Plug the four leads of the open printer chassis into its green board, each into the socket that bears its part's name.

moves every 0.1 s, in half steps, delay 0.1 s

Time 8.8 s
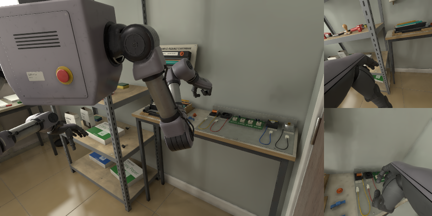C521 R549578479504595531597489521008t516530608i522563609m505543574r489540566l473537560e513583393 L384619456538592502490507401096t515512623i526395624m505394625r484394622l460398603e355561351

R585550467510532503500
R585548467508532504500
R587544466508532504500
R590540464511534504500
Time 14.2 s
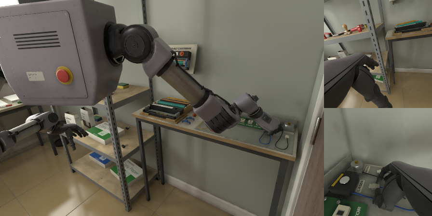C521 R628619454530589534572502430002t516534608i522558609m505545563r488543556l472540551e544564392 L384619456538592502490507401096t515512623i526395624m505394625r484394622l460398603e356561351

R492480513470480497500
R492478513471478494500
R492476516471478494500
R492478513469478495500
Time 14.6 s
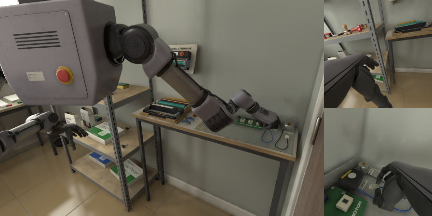C521 R627614456529594519582486444002t515534608i522558609m505545562r488543556l472540550e543565395 L384619456538592502490507401096t515512623i526395624m505394625r484394622l460398603e356561351

R492480516469478495500
R490484517471478494500
R488488521471478494500
R485492526469478495500
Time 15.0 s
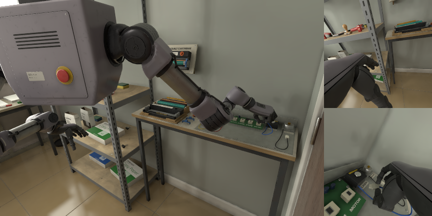C521 R625610459531595502589472463002t515534608i522558609m505545562r488543556l472540550e541567399 L384619456538592502490507401096t515512623i526395624m505394625r484394622l460398603e356561351

R484494529469478495500t502509496
R484494532472478496500
R484496529472478496500
R483496530471478494500
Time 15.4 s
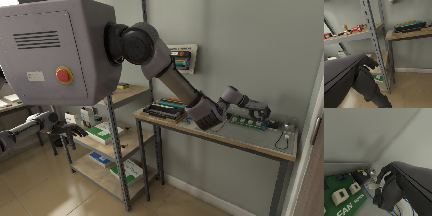C521 R622608464536592486592463486002t515534608i522558609m505545562r488543556l472540550e537569405 L384619456538592502490507401096t515512623i526395624m505394625r484394622l460398603e356561351

R483496530469478495500
R483496530469478495500
R484496529471478494500
R483496527471478494500
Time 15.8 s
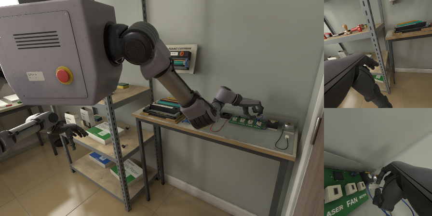C521 R618607470542586472591459510002t515534608i522558609m505545562r488543556l472540550e533571411 L384619456538592502490507401096t515512623i526395624m505394625r484394622l460398603e356561351

R481498529472478496500
R483498530470478497500
R483498527469478495500
R483498527471478494500
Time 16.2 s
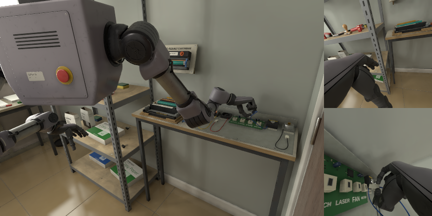C521 R615606476551577461585461534002t515534608i522558609m505545562r488543556l472540550e529572416 L384619456538592502490507401096t515512623i526395624m505394625r484394622l460398603e356561351

R483500525472478496500
R486500525472478496500
R488504521472478496500
R489506518472478496500
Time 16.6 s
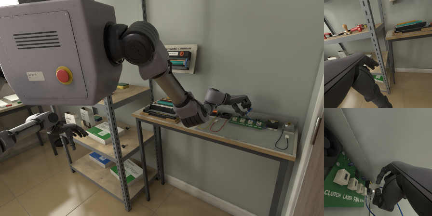C521 R612605482561565455576468556002t515534608i522558609m505545562r488543556l472540550e526573418 L384619456538592502490507401096t515512623i526395624m505394625r484394622l460398603e356561351

R489510516472478496500
R491510514475480496500
R494514512480486497500
R496520508489492498500
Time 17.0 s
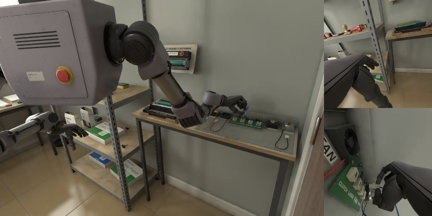C521 R610606485570554453565479573002t515534608i522558609m505545562r488543556l472540550e523574419 L384619456538592502490507401096t515512623i526395624m505394625r484394622l460398603e356561351

R498518504
R500514500500498500500
hold
R500502500500500500500
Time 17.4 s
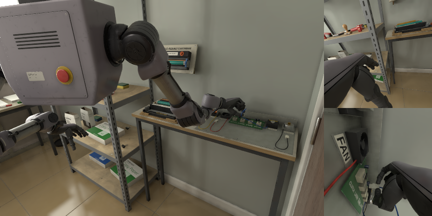C521 R609610486572551453562483576002t515534608i522558609m505545562r488543556l472540550e522574420 L384619456538592502490507401096t515512623i526395624m505394625r484394622l460398603e356561351

R500500500
hold
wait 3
R502500499
hold
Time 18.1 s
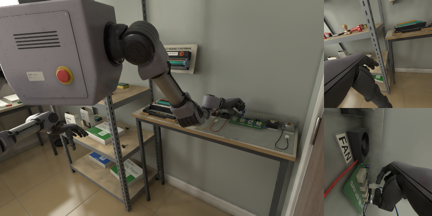C521 R609610486572551453562483576002t515534608i522558609m505545562r488543556l472540550e522574420 L384619456538592502490507401096t515512623i526395624m505394625r484394622l460398603e356561351

hold
hold
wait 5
R497504502505500496500
R494510502508502494500
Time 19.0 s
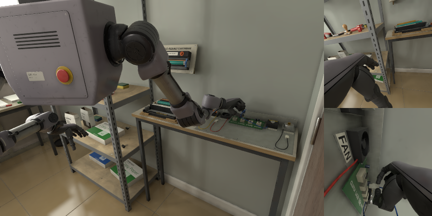C521 R609610486572550453562482576002t515534608i522558609m505545562r488543556l472540550e523574420 L384619456538592502490507401096t515512623i526395624m505394625r484394622l460398603e356561351

R496512501
R498508501502500499500
R500506500
R500508497
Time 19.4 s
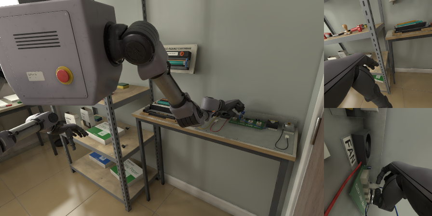C521 R609612487573550454562478575002t515534608i522558609m505545562r488543556l472540550e522574420 L384619456538592502490507401096t515512623i526395624m505394625r484394622l460398603e356561351

R499508496503500500500
R498508497506500501500
R498508497t503511495i499489494
Rt504513494i499487493
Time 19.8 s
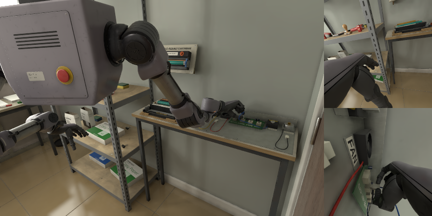C521 R609613486573551456562476575002t515535608i522558609m505545562r488543556l472540550e522575420 L384619456538592502490507401096t515512623i526395624m505394625r484394622l460398603e356561351

Rt504515493i499486492
Rt505516492i499484490
Rt505519490i499482488
R498508497503500500500
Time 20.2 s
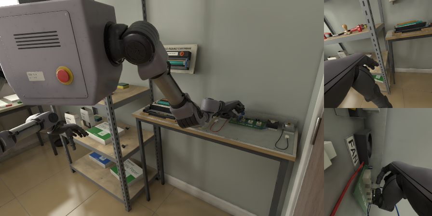C521 R609613486573552456562476575002t515535608i522558610m505545562r488543556l472540550e522575419 L384619456538592502490507401096t515512623i526395624m505394625r484394622l460398603e356561351

R498510497
R496512495504500502500
R496514495504500502500
R496512495
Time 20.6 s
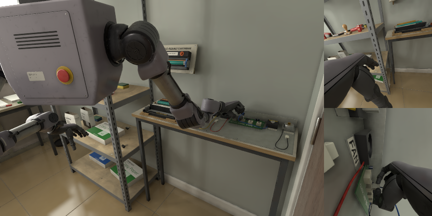C521 R609614486573553457562474574001t515535608i522558610m505545562r488543556l472540550e522575419 L384619456538592502490507401096t515512623i526395624m505394625r484394622l460398603e356561351

hold
hold
R498506497t503510495i499490494
R499504498t500499500i500499500
R500502500i500501500
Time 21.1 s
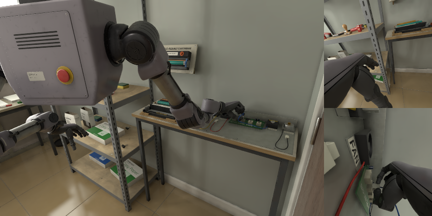C521 R609614486573553458562474574002t515535608i522558610m505545562r488543556l472540550e522575418 L384619456538592502490507401096t515512623i526395624m505394625r484394622l460398603e356561351

R500500500i500500501
Ri500500499
Rt500499500i500500499
Rt500497500i500503499
hold
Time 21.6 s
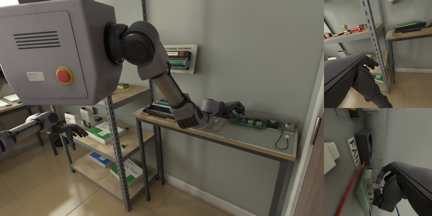C521 R609614486573554457562474574004t515533608i522560610m505545562r488543556l472540550e522575419 L384619456538592502490507401096t515512623i526395624m505394625r484394622l460398603e356561351

hold
R500498500i500501500m500499505r500498504l500499504
R500492500500500503500t500498500i500502500m500498507r500497506l501498505
R500488500498502504500m500498507r500497507l501498507
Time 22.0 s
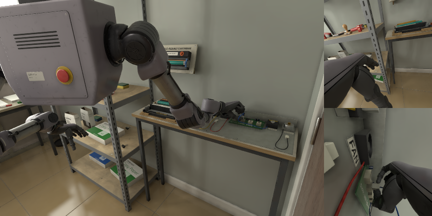C521 R609614486573554457562474574008t515531608i522563609m505545565r488541558l472539553e522575419 L384619456538592502490507401096t515512623i526395624m505394625r484394622l460398603e356561351

R499484498499502506500m500500506r500499506
R495482496498502507500m500500505r500500504l500500503
R491490492498502507500l500500502
R492498489498502504500r500500501
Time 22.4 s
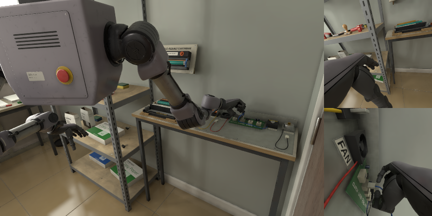C521 R608611485570556456564478574010t515529608i522564609m505543573r489540565l473538558e522575418 L384619456538592502490507401096t515512623i526395624m505394625r484394622l460398603e356561351

R493504490498502504500r500500501
R498506494
R500508497
R499512496t501500501
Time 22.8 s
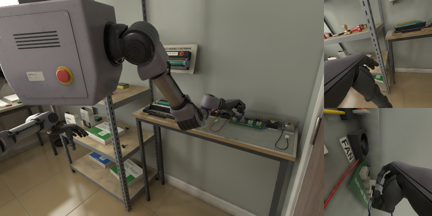C521 R607611484568557455565480573009t515529608i522564609m505543574r489540566l473538559e522576416 L384619456538592502490507401096t515512623i526395624m505394625r484394622l460398603e356561351

R498516494i500500501
R497520492500500500500
R497522490i500500502
R496524488
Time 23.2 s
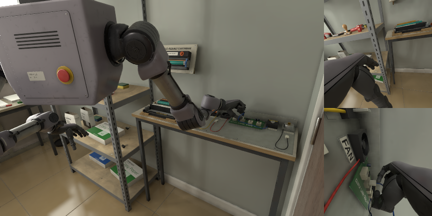C521 R607612484569557455565479573010t516529609i522564608m505543574r489540566l473538559e522576416 L384619456538592503490507401096t515512623i526395624m505394625r484394622l460398603e356561351

R495524486i500500503
hold
hold
R496516491t500498500i500502504
R498510494i500503504
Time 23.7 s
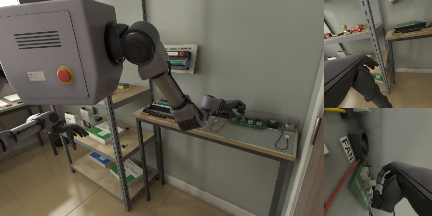C521 R607612484569557456565478573010t516529609i522564608m505543574r489540566l473538559e522576416 L384619456538592503490507401096t515512623i526395624m505394625r484394622l460398603e356561351

R500504497
R503498500t500501500i500500502
R501496502t500502500
R498492504
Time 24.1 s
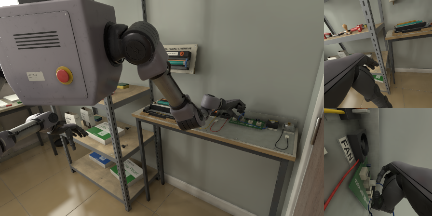C521 R607611484568558455565480573011t516528609i522565611m505543574r489540566l473538559e522576416 L384619456538592502490507401096t515512623i526395624m505394625r484394622l460398603e356561351

R490484507503504500500
R486478511508508501500i500499499
R486472511515512504500
R484466509524516505500
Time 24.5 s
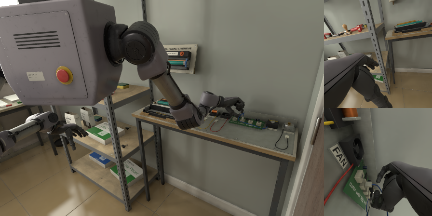C521 R605608486566560455568477569009t516529609i522564610m505543574r489540566l473538559e521576418 L384619456538592502490507401096t515512623i526395624m505394625r484394622l460398603e356561351

R486460508528520507500
R486458505528522507500
R486454501530524507500
R488456494532524506500
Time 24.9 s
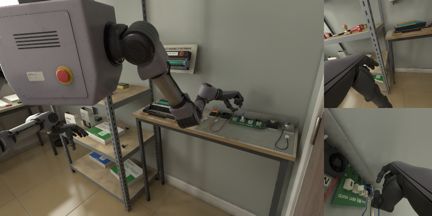C521 R601599487556572459579468552009t516529609i522564610m505543574r489540566l473538559e521575420 L384619456538592502490507401096t515512623i526395624m505394625r484394622l460398603e356561351

R500466483529522506500
R514476472528522507500
R529486459528522507500
R538494450529524506500
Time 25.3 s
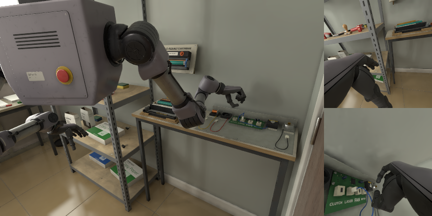C521 R602593483546583469588463530009t516529609i522564610m505543574r489540566l473538559e525574418 L384619456538592502490507401096t515512623i526395624m505394625r484394622l460398603e356561351

R540500446529522506500
R540502446530522507500
R541506448530522507500
R539510449529524506500
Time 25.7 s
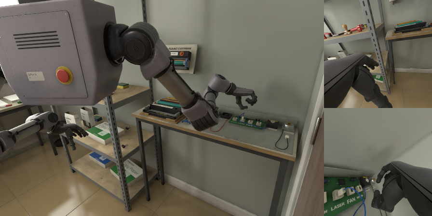C521 R610594472537591482593464506009t516529609i522564610m505543574r489540566l473538559e534571407 L384619456538592502490507401096t515512623i526395624m505394625r484394622l460398603e355561351

R538516450529522506500
R537520453529522506500
R538522450530522507500
R538524450530522507500
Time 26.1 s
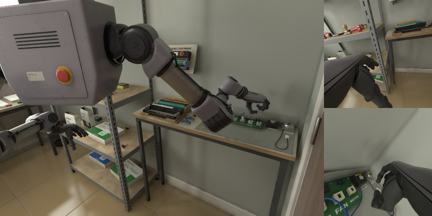C521 R618598462531595497594469483009t516529609i522564610m505543574r489540566l473538559e543565395 L384619456538592502490507401096t515512623i526395624m505394625r484394622l460398603e355561351

R538524450530522507500
R536524451529522506500
R536524454529522506500
R536526454530522507500
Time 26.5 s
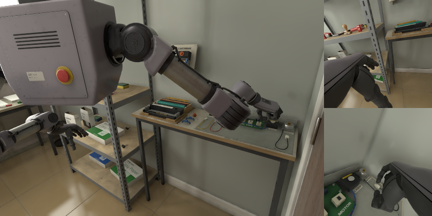C521 R626603452527595514590480462009t516529609i522564610m505543574r489540566l473538559e550557383 L384619456538592502490507401096t515512623i526395624m505394625r484394622l460398603e355561351

R532526456530522507500
R529528459530524507500
R527530463528522507500
R525530467528520507500
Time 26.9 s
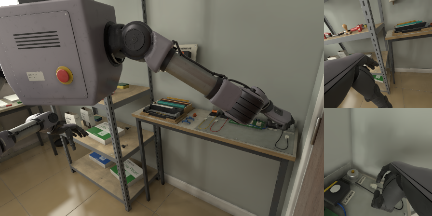C521 R633609443526592531583496444009t516529609i522564610m505543574r489540566l473538559e555549376 L384619456538592502490507401096t515512623i526395624m505394625r484394622l460398603e355561351

R521532472524516505500
R516532478517512503500
R506526488510508503500
R500516497
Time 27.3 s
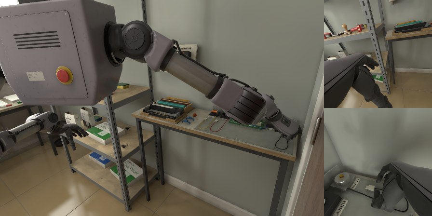C521 R637616438526587542576508435009t516529609i522564610m505543574r489540566l473538559e555548373 L384619456538592502490507401096t515512623i526395624m505394625r484394622l460398603e356561351

R500510500
R500504500
hold
hold
R507504502
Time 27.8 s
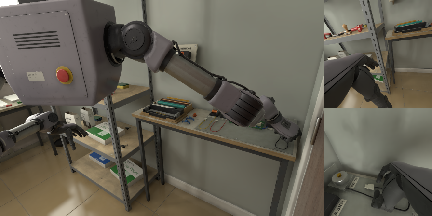C521 R637617438526587542575509435009t516529609i522564610m505543574r489540566l473538559e554550374 L384619456538592502490507401096t515512623i526395624m505394625r484394622l460398603e356561351

R511510504
R515516507502502499500
R516520508
R513520508
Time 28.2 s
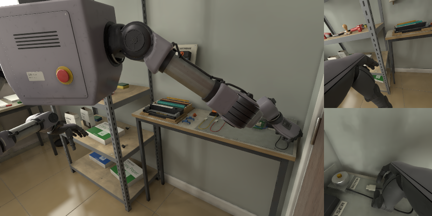C521 R640619439527587542575509434009t516529609i522564610m505543574r489540566l473538559e553553378 L384619456538592502490507401096t515512623i526395624m505394625r484394622l460398603e356561351

R508518507499502498500
R504514505
R500510503
R500506500
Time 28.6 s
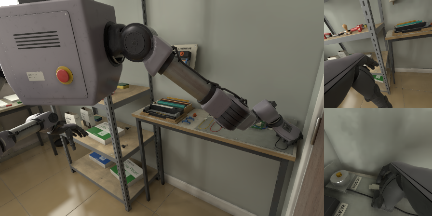C521 R642623440528586542574509434009t516529609i522564610m505543574r489540566l473538559e550558384 L384619456538592502490507401096t515512623i526395624m505394625r484394622l460398603e356561351

hold
hold
Ri500498500
Rt500504501i500495500
hold
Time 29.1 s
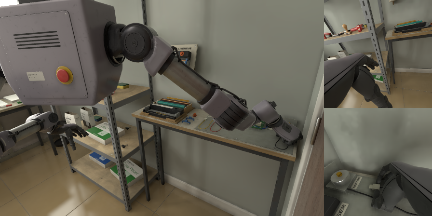C521 R642623441528586542575508434008t516530608i522562610m505543574r489540566l473538559e550558385 L384619456538592502490507401096t515512623i526395624m505394625r484394622l460398603e356561351

Rt499504500i499495500
Ri499495500
Rt499500499i500497498
Rt500506498i499493496m500500498r500501498l500500498
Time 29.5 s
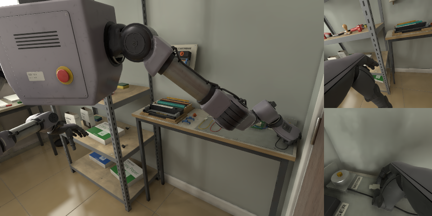C521 R642623441528586542575508434003t516532608i522557610m505543574r489540566l473538559e550558385 L384619456538592502490507401096t515512623i526395624m505394625r484394622l460398603e356561351

Rt501511496i499490494m500500497r500500497
Rt501511496i499490494m500500497r500500497l500500497
Rm500500497r500500497
Rm500500497r500500497l500500498
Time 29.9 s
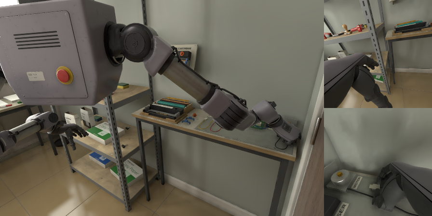C521 R642623441528586542575508434002t516533608i522557609m505543571r489540563l473538557e550558385 L384619456538592502490507401096t515512623i526395624m505394625r484394622l460398603e356561351

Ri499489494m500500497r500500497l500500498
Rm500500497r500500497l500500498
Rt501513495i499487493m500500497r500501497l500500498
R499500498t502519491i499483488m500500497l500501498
